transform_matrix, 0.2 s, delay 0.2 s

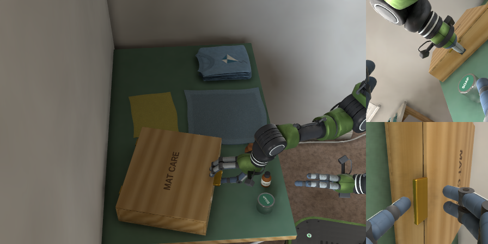R 543 46 94, 81 12 -57, 57 9 82, 41, tips 0 -30 145, 12 29 147, -12 29 147. L 279 65 156, 99 16 4, 11 -49 -86, 126, tips 0 75 145, 12 -74 147, -12 -74 147. Base. Camera 469 928 1349, 14 -65 -75, -98 -19 -1
right matrix: -0.147 0.566 0.811 0.543 0.989 0.086 0.119 0.046 -0.002 0.820 -0.572 0.094; gripper: 0.041; thumb: 0.000 -0.030 0.145; index: 0.012 0.029 0.147; middle: -0.012 0.029 0.147
left matrix: 0.116 0.114 0.987 0.279 -0.855 -0.494 0.157 0.065 0.505 -0.862 0.040 0.156; gripper: 0.126; thumb: 0.000 0.075 0.145; index: 0.012 -0.074 0.147; middle: -0.012 -0.074 0.147
base: 0.000 0.000 0.000

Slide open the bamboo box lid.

right matrix: -0.158 0.554 0.817 0.558 0.987 0.074 0.141 0.047 0.017 0.829 -0.558 0.129; gripper: 0.042
left matrix: 0.116 0.114 0.987 0.278 -0.855 -0.494 0.157 0.065 0.505 -0.862 0.040 0.156
